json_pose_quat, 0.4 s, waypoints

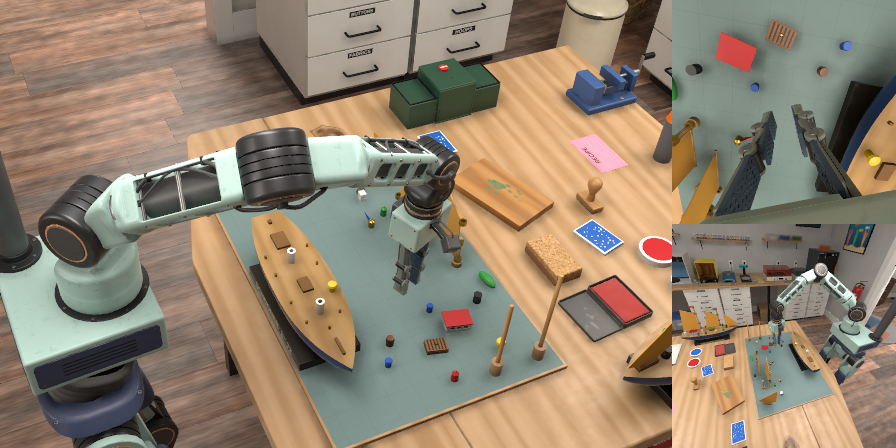R 543 -123 109, -3 5 -100, -93 -36 1, 25. Base. Camera -90 -999 1254, 35 64 -69, 89 -46 3
{"arm": {"position": [0.543, -0.123, 0.109], "rotation": [0.014, -0.825, 0.564, 0.028], "gripper": 0.025}, "base": [0.000, 0.000, 0.000]}

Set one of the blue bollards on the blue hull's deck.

{"arm": {"position": [0.591, -0.139, 0.069], "rotation": [0.001, -0.826, 0.564, 0.004]}}
